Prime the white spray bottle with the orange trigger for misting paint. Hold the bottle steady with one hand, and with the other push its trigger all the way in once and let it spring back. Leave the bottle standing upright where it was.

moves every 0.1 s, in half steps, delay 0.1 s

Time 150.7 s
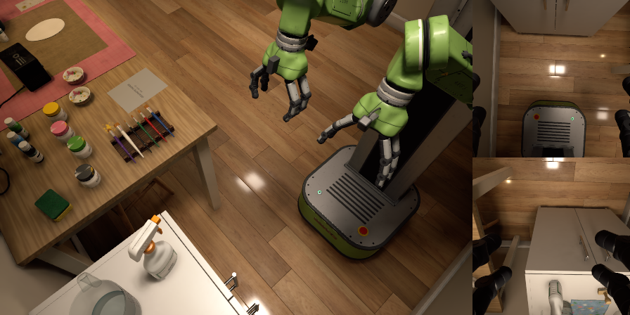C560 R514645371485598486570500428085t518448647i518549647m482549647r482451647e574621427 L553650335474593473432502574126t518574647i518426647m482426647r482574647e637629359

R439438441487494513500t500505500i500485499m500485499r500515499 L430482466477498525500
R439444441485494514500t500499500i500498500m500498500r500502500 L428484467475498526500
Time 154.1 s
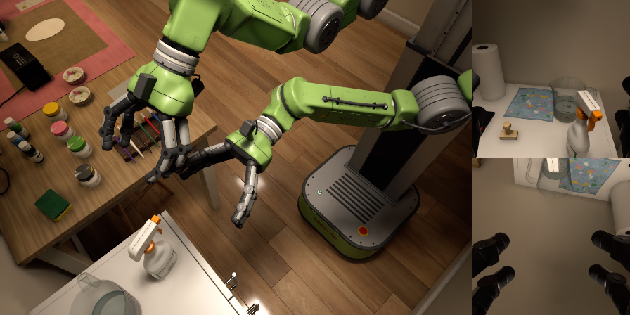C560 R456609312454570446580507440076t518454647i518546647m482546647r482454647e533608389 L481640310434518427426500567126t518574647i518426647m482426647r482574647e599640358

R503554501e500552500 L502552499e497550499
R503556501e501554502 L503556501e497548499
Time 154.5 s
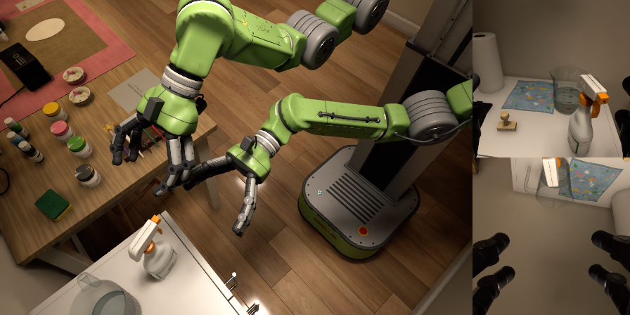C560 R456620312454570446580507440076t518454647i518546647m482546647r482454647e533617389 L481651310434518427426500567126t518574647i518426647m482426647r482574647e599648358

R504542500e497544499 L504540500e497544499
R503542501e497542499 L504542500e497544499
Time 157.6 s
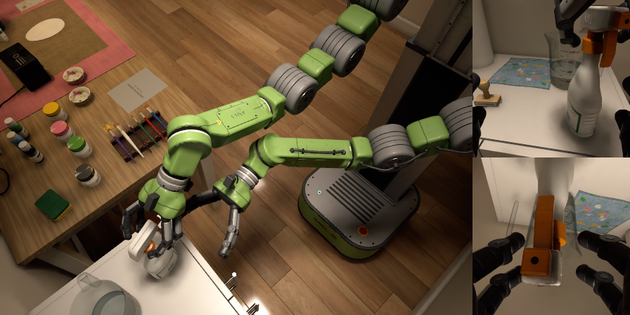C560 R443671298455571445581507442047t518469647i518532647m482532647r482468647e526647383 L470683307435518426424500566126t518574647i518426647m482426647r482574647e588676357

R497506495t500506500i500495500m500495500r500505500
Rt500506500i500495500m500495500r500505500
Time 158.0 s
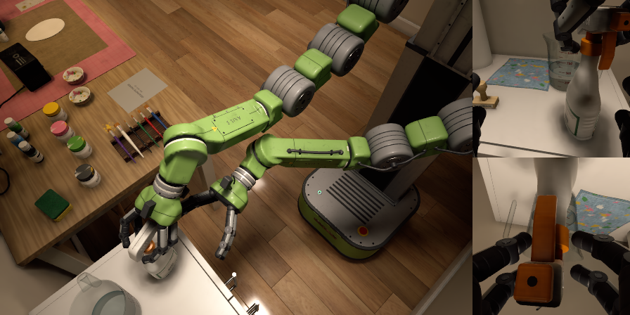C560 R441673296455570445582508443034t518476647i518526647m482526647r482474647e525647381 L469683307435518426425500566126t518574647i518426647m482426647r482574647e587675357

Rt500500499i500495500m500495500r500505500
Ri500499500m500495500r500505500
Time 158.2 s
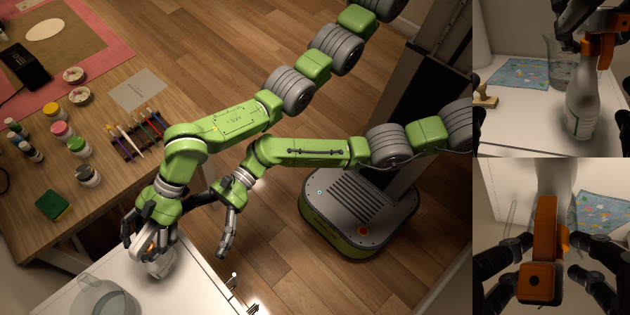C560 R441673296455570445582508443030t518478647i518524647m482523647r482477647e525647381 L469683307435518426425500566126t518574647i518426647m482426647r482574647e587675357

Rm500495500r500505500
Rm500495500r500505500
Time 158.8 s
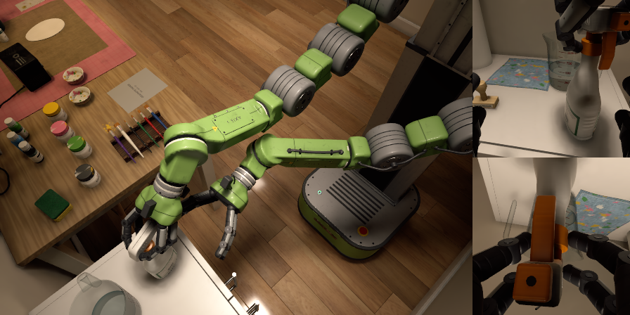C560 R441673296455570445582508443028t518478647i518521647m482517647r482481647e525647381 L469683307435518426425500566126t518574647i518426647m482426647r482574647e587675357

Rr500541475
R504498503500500500500i500460478
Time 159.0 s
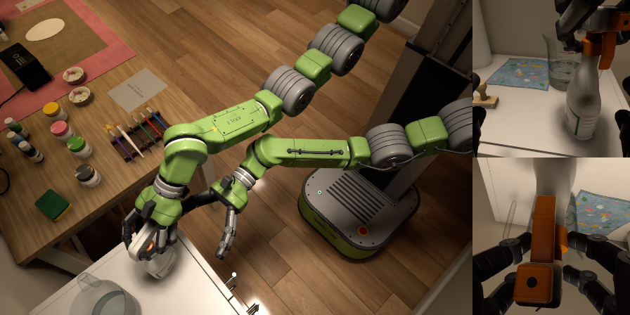C560 R441673296455570445582508443026t518479646i518521646m482516646r482483646e525647381 L469683307435518426425500566126t518574647i518426647m482426647r482574647e587675357

hold
L504496503
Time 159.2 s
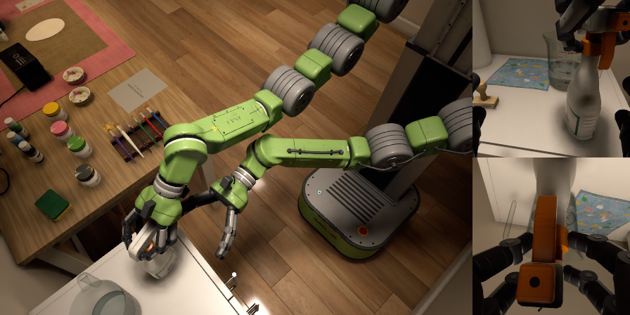C560 R441673296455570445582508443026t519479646i518521646m482516646r482483646e525647381 L469683307435518426425500566126t518574647i518426647m482426647r482574647e587675357

R504498500
hold
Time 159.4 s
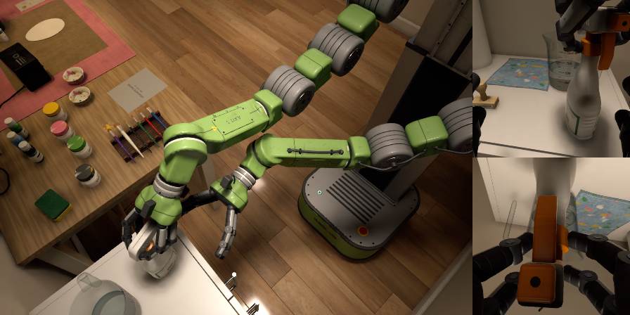C560 R441673296455570445582508443026t519479646i518521646m482516646r482483646e525647381 L469683307435518426425500566126t518574647i518426647m482426647r482574647e587675357

hold
L496498487
R504500500 L489498472
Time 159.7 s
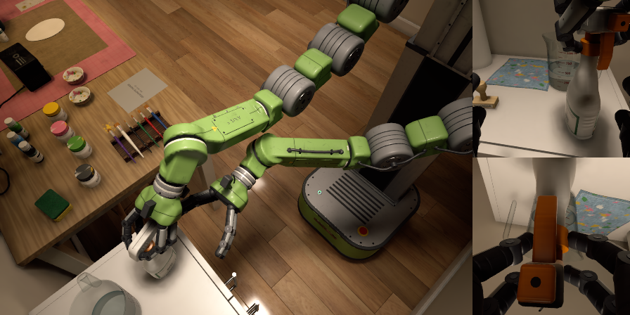C560 R441673296455570445582508443026t519479646i518521646m482516646r482483646e525647381 L469683307435518426425500566126t518574647i518426647m482426647r482574647e587675357

L484500468
L485500470
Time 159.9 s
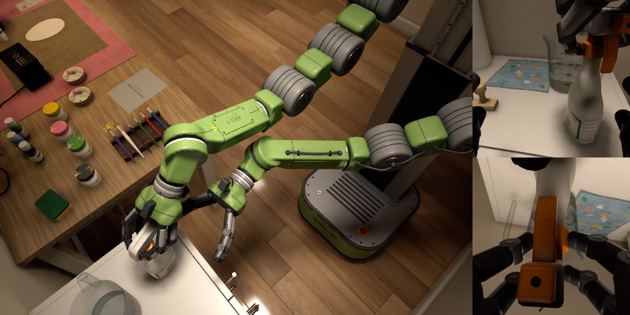C560 R441673296455570445582508443026t519479646i518521646m482516646r482483646e525647381 L468683304435517426425500566126t518574647i518426647m482426647r482574647e585674356

R504502503 L486498471
R504502504 L488498475
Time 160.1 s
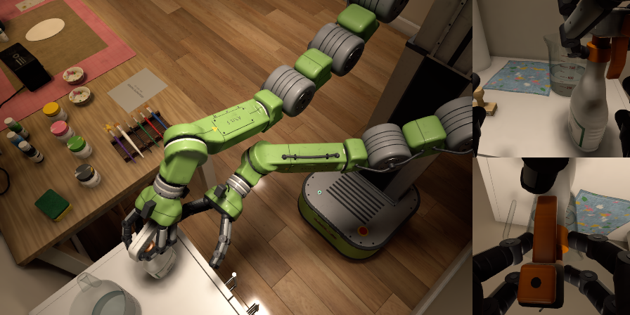C560 R441673296455570445582508443026t519479646i518521646m482516646r482483646e525647381 L465683301436518426424500566126t518574647i518426647m482426647r482574647e583672354

R507504505 L488496477
R507504505502500499500 L490496476
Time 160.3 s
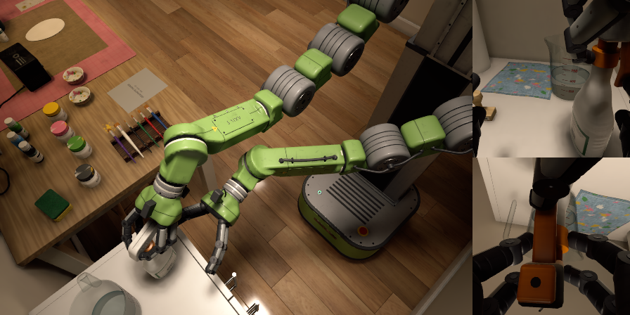C560 R441673296455570445582508443026t518479646i518521646m482516646r482483646e525648382 L463683298435517426425500566126t518575646i518426647m482426647r482574647e581669353

R507506505 L492494475
R508506507 L494490479501498502500t501497501
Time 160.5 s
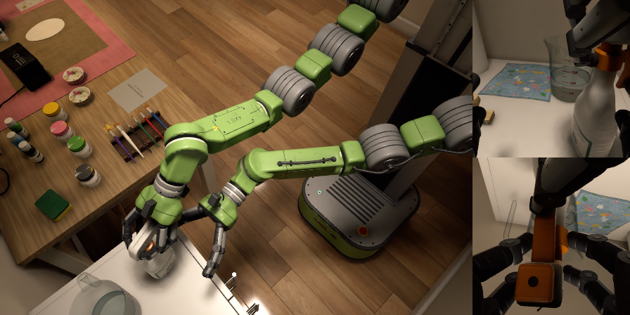C560 R441673296455570445582508443026t518479646i518521646m482516646r482483646e525648382 L462684296435517426425501566126t518576646i518426647m482426647r482574647e580669352

R511508508 L493488481t501496502
R512508510503502496500 L494486483t502495502
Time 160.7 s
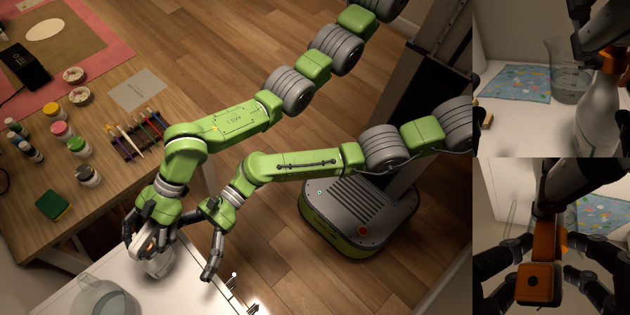C560 R441673296455570445582508443026t518479646i518520646m482516646r482483646e525648382 L461684294434517427426501567126t517578645i518426647m482426647r482574647e580668351

Lt503493503
R511510508 Lt503491504
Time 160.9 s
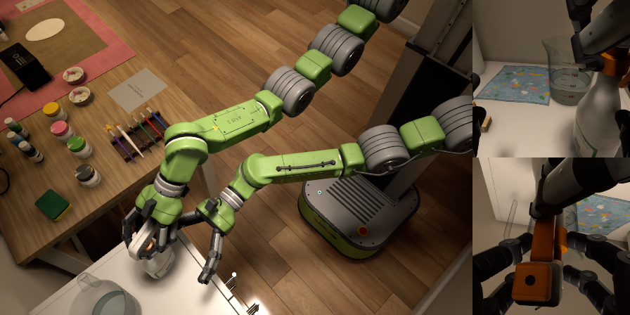C560 R441673297455570445582508443026t518478646i518520646m482516646r482483646e525648382 L461684294433517428427501568126t516580644i518426647m482426647r482574647e580668350

Lt504490505
Lt504489505
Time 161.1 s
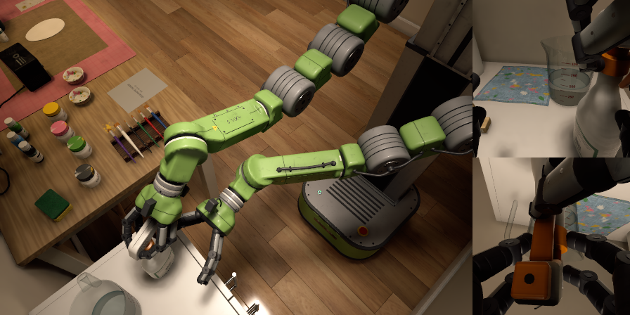C560 R441673297455570445582508443026t518478646i518520646m482516646r482483646e525648382 L461684294432517428427501569126t516579644i518426647m482426647r482574647e580668350

Lt504488505
L499484485t505487505
R513512509 L500484482t505486505
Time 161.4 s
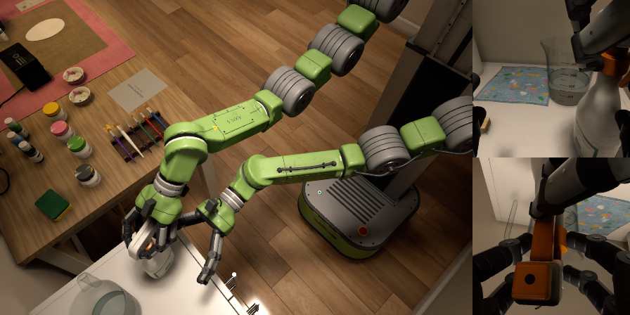C560 R441673297455570445582508443026t518478646i518520646m482516646r482483646e525648382 L461684294432517429428501569126t517579645i518426647m482426647r482574647e580668350

R514512511 L500482482t505485505
L500482482t505484505
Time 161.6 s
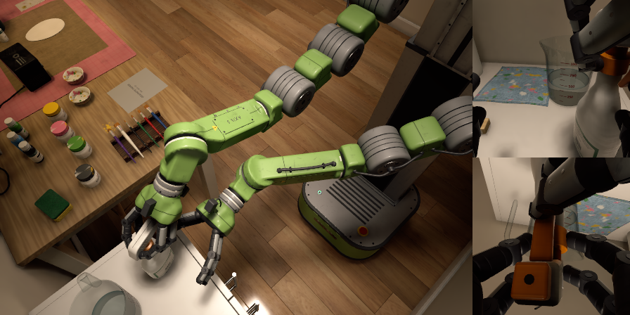C560 R441673296454570444582508443026t518478646i518520646m482516646r482483646e525648382 L460684294432517429428502570126t517579645i518426647m482426647r482574647e580668350

Lt505483506
Lt505483506
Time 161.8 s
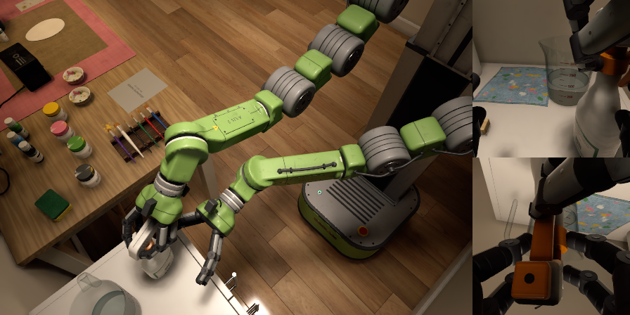C560 R441673297454569444582509443026t518478646i518520646m482516646r482483646e525649382 L460684294431517429429502570126t518578645i518426647m482426647r482574647e580668350

Lt505482506
Lt505481506
hold
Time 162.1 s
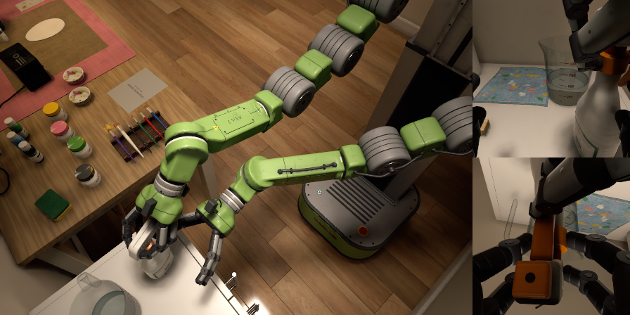C560 R441673296454569444582509443026t518478646i518520646m482516646r482483646e525649382 L460684294431517430429503570126t518577645i518426647m482426647r482574647e580668350

R511510508 L508486494t504480506
R509508505503502496500 L514490506t504480507
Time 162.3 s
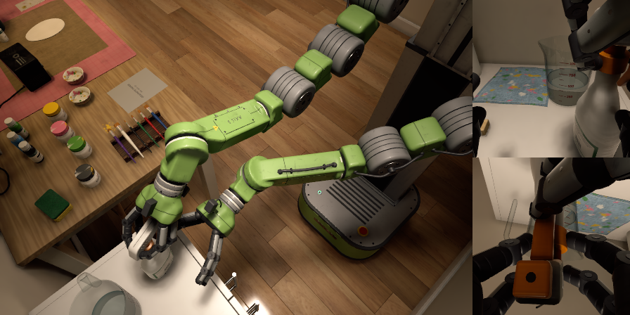C560 R441673296454569444582508443026t518478646i518520646m482516646r482483646e525649382 L460684294431517430429503570126t518577645i518426647m482426647r482574647e580668350

R505506502i500460477e496500496 L520490519t504481506e485486505
R501502502e494500496 L526490525e504504518
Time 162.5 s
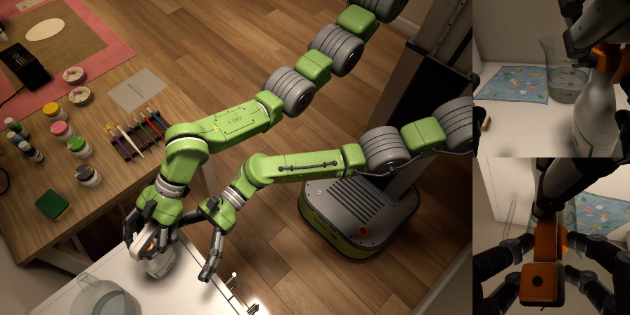C560 R442673296455570445582508443025t518479646i518520646m482516646r482483646e525648382 L462684296432517428428502569126t520571648i518426647m482426647r482574647e581669351

R501502502500500500500e495500498 L528492529t502487503e511516517
R502502504500500500500e496500502 L527494531t501491502e512518516
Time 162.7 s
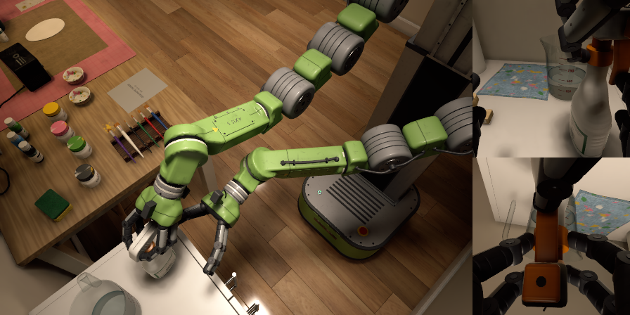C560 R441673296455570445582508443025t518479645i518521646m482516646r482483646e525649381 L465683300434517427426501567118t522560651i518426647m482426647r482574647e584672354

Re498498501 L523496533t499504499
L521498530t497513496
